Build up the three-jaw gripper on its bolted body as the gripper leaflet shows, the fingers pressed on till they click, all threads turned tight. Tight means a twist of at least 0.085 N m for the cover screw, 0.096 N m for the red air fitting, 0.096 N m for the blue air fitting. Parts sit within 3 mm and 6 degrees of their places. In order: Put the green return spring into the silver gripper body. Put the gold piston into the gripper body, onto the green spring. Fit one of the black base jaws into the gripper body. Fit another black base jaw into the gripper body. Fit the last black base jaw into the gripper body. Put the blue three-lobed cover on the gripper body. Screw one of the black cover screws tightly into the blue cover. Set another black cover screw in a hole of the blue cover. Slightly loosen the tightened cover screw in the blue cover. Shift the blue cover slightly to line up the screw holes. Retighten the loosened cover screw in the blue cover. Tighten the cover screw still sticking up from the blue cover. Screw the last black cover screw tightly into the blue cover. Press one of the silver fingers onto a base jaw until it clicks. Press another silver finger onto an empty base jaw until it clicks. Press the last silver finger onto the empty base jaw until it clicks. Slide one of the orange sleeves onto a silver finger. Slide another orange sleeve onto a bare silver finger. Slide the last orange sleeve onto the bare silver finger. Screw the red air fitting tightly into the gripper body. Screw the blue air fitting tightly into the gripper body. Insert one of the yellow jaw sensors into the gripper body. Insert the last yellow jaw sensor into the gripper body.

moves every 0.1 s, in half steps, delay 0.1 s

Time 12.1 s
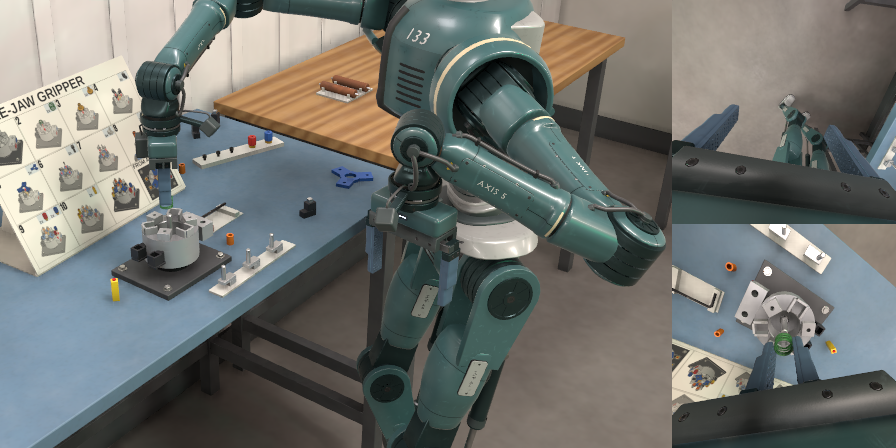C529 R430700632500600500519500402023e458623700 L528677534501600500425500566110e596654525

hold
R500502500
hold
R500504500
R503506499502500501500
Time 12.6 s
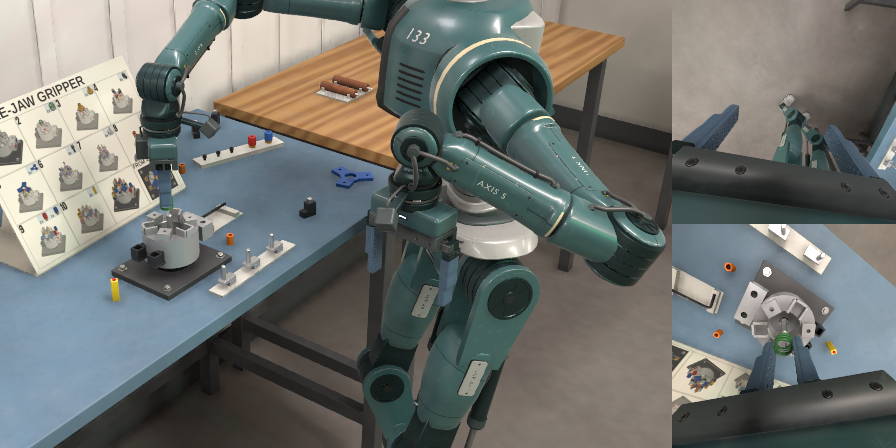C529 R430700632500600500518500402023e458624700 L528677534501600500425500566110e596654525

R505508498
R505510498
R504512499
R502512501
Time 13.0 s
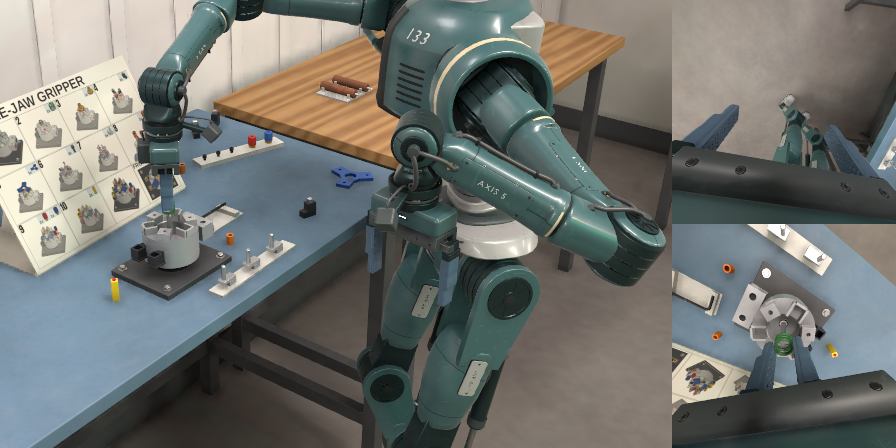C529 R431703632499600500518501402023e458625699 L528677534501600500425500566110e596654525

R500510500
R500510500
R500510500
R500512500
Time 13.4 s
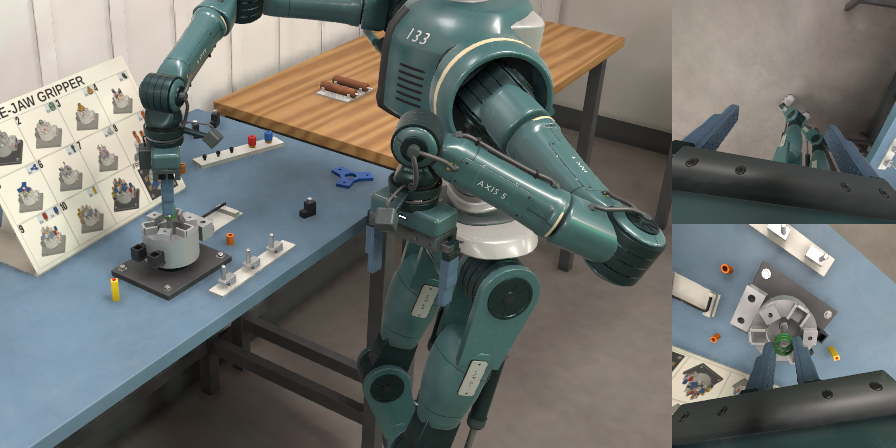C529 R431705632499600500518501402023e457626699 L528677534501600500425500566110e596654525

R500512500
R500512500
R500510500
R500510500
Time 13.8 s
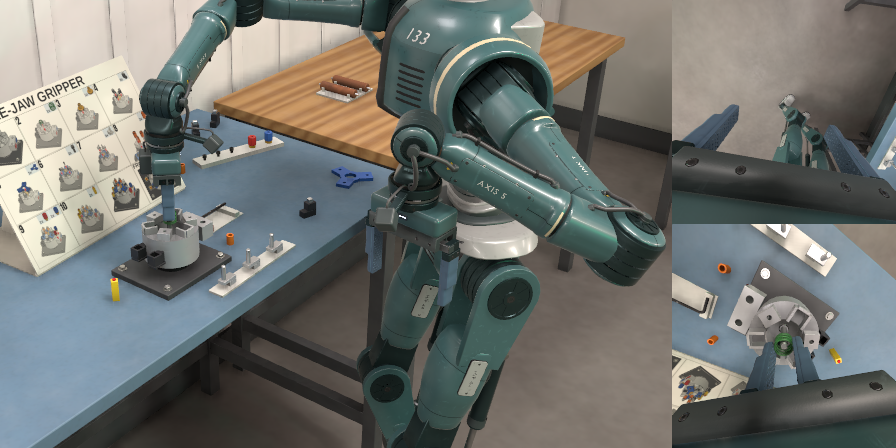C529 R431707632499600500519500402023e457627698 L528677534501600500425500566110e596654525

R498512499
R498512499
R499512502
R501512503
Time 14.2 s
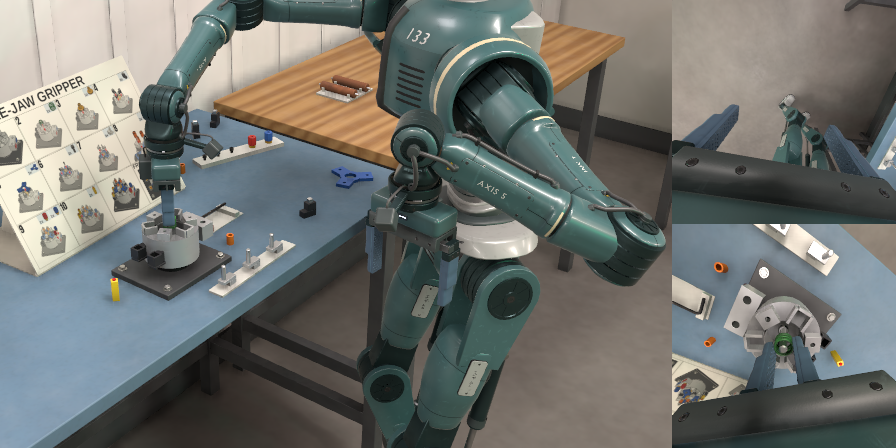C529 R431710632499600500519500402023e457629698 L528677534501600500425500566110e596654525

R500512500
R500510500
R500510500
R500510500
